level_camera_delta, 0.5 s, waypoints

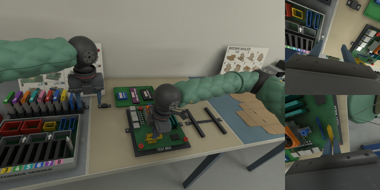R 118 487 337, 0 100 0, 23 0 -97, 6. L -155 398 400, 0 100 0, 94 0 34, 60. Base. Camera 1380, 9 64 77, 99 -14 0

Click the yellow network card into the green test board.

R502500500500500500494 L500500500 B500500500
